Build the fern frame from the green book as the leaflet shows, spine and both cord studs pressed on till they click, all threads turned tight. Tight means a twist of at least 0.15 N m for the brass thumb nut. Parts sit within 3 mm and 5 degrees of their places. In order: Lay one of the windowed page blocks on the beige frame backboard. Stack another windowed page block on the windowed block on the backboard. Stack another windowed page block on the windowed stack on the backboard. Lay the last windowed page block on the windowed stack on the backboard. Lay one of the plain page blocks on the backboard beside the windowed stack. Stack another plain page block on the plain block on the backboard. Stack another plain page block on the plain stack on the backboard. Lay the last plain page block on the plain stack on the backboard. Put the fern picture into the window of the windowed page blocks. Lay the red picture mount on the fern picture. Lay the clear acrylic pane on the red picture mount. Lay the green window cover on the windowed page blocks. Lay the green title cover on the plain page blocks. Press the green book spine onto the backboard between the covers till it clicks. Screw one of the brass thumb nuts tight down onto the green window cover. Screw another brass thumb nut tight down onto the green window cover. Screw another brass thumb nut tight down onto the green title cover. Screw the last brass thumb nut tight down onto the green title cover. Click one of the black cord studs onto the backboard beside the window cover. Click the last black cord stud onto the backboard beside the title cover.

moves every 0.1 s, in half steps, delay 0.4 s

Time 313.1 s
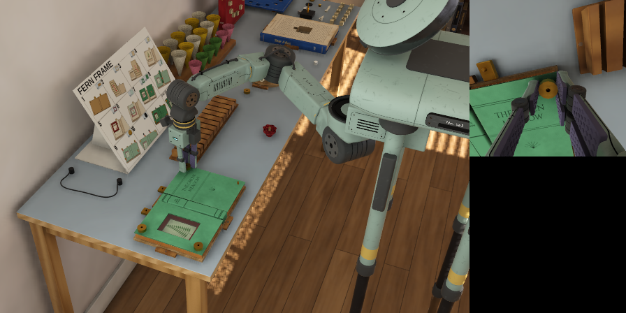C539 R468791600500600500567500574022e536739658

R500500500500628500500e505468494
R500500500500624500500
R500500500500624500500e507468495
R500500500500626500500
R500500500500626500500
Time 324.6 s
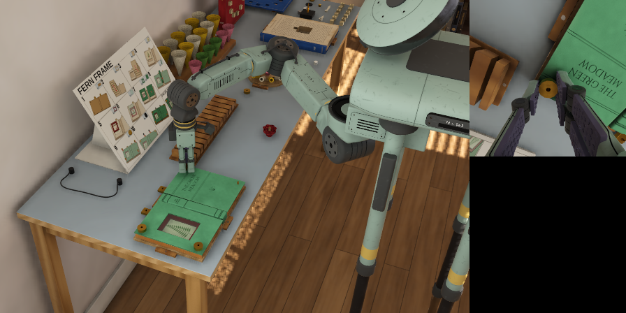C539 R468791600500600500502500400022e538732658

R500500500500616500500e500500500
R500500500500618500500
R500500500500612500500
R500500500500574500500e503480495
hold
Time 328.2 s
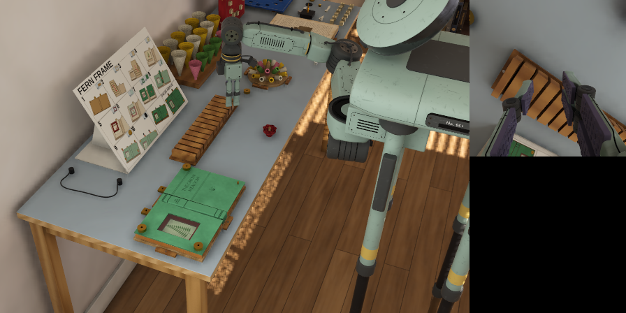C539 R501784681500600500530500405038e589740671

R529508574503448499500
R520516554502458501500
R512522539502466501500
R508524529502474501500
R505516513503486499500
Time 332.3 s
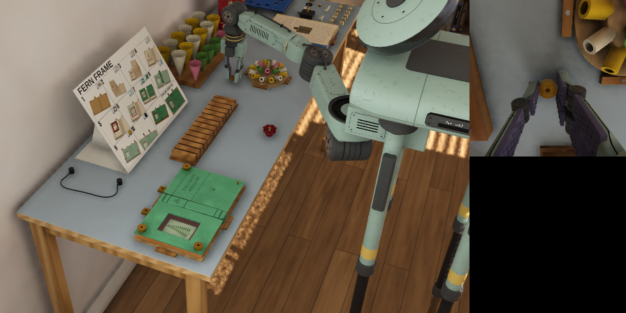C539 R502793732499600500594501465022e568745671

R504498362498430499500e568486497
R505502360496432498500e554484495
R505502360496432498500e542496496
R504502362496432500500e533496496
R504500362496432500500e523478493
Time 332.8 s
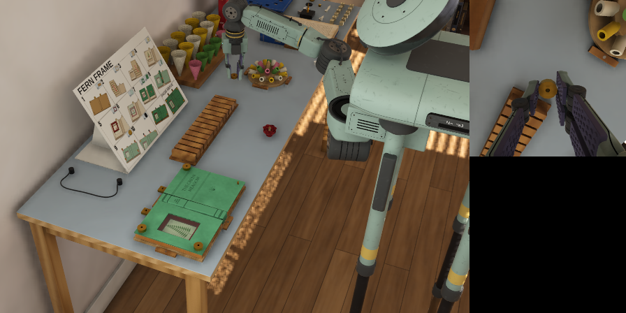C539 R503781707500600501597500524022e586739671

R505500360498432499500e512478494
R505502360498432499500e496492498
R504502362496432498500e488504503
R503500366496432498500e473506505
R504500362498432499500e460506505
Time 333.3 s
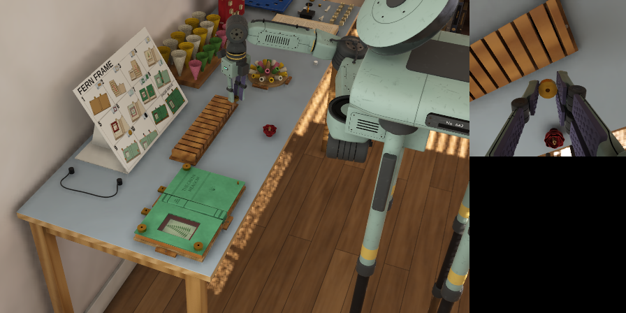C539 R504781671500600501566500575022e594735669

R504500362498432499500e449504504
R504500362498432499500e437500503
R504500364498434499500e422500500
R504500364498434499500e407498495
R503502361496432498500e394498489
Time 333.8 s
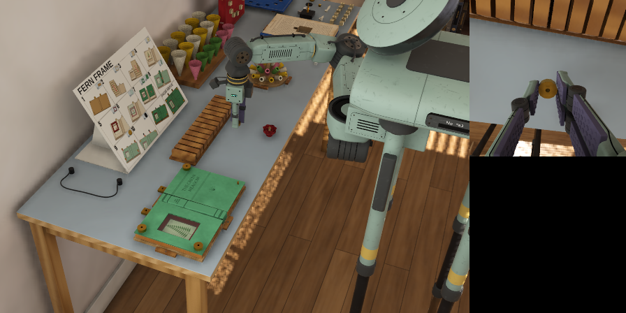C539 R506781636500600501510499599022e586735670

R503500375496438498500e396492481
R504500386497444501500e399494474
R502500414497458501500e423494476
R500500440498472499500
R499498470498486499500
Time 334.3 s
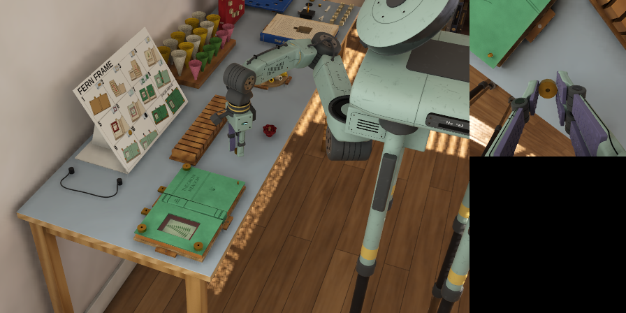C539 R506781604500600501457499590022e568734669

hold
R500500500
hold
hold
hold
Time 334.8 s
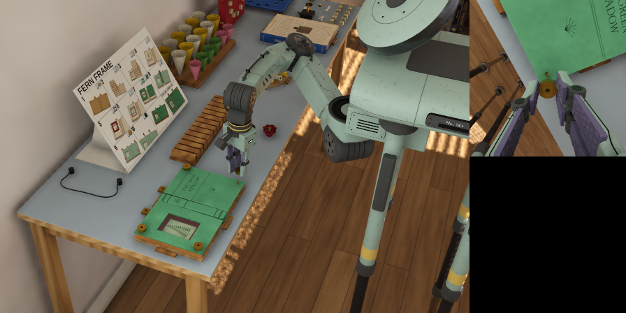C539 R507781584500600501429500570022e549732663

R498500499
hold
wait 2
R498518499
R497534496
R497536496
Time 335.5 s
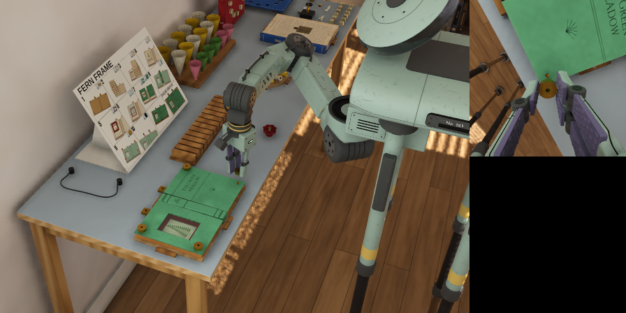C539 R507782584500600500429500571022e549732663

R498526499
R500520500e502502501
R500516500
R500510500
R500504500499500502500
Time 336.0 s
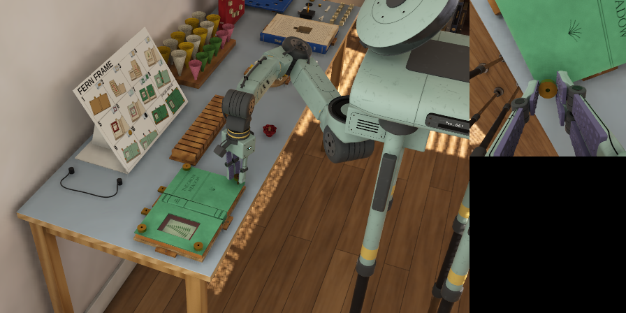C539 R506787584500600500429500571022e548735663

hold
hold
R500502500500548500500
R500502500500596500500e512460494
R500502500500620500500
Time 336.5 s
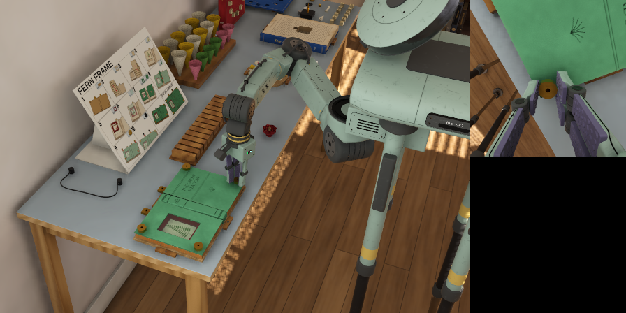C539 R506790584500600500429500571022e548736664

R500502500500624500500e517450493
R500502500500620500500e518448491
R500502500500622500500e509474495
R500502500500620500500
R500502500500620500500e499504502
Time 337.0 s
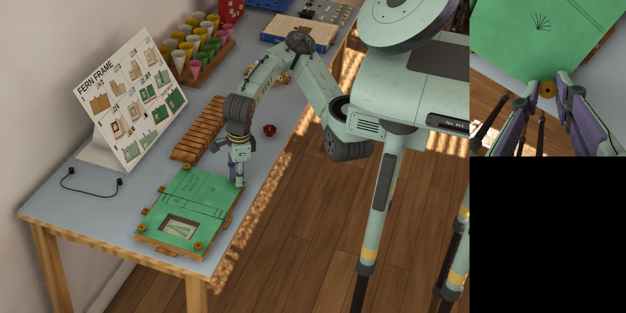C539 R506790584500600500486500599022e550730663

R500502500500622500500e500500500
R500502500500620500500e497514505
R500502500499622502500
R500502500499622502500e502502501
R500502500500620500500e504496502
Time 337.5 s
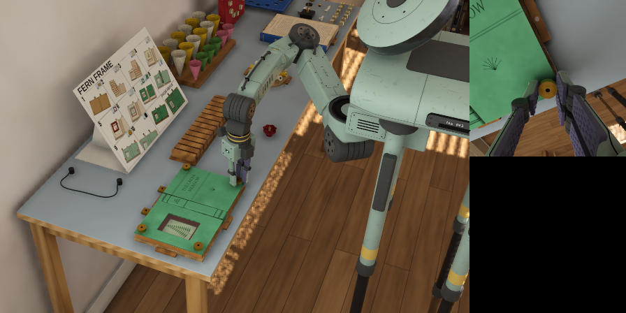C539 R506790584500600500587500549022e552724662

R500500500500620500500e497506501
R501500498500624500500
R501502498500622500500e497502501
R501500498500620500500e496510503
R498500499500622500500e496510503
